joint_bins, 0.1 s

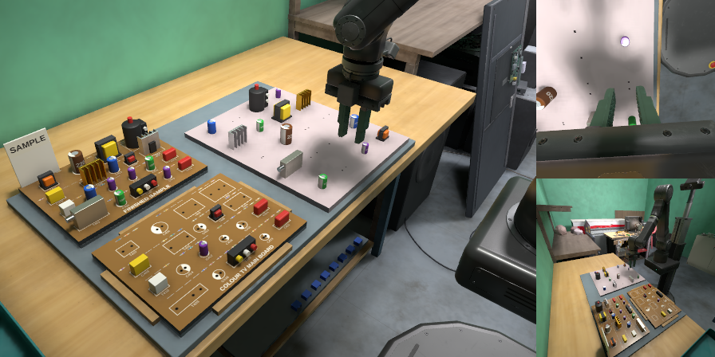R joints -13 31 108 0 41 104, 441 21 861, 0 0 -100, -100 2 0, 27. Torso joints 417. Camera 112 680 1291, 50 -62 -60, -77 -64 1

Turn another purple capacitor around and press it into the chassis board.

138 132 130 128 122 118 63 128
